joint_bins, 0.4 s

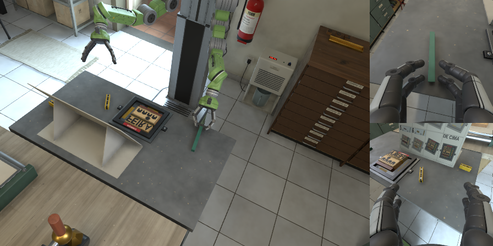R joints 20 -25 86 52 66 -92 72, 621 -228 137, 69 40 -60, 50 -87 0, 126, tips 18 -74 147, 18 74 147, -18 76 146, -18 -76 146. L joints 21 -17 75 45 28 -69 96, 647 376 33, 70 12 -71, 16 -99 0, 28, tips 18 22 147, 18 -22 147, -18 -22 147, -18 22 147. Torso joints 672. Base. Camera 1519 562 1007, -64 -20 -74, -44 89 14

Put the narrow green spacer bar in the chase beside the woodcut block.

128 128 128 128 128 128 128 255 128 128 128 128 128 128 128 128 128 128 128 128 128 129 127 127 128 129 127 56 128 128 128 128 128 128 128 136 128 128 121 128 128 128 128 128
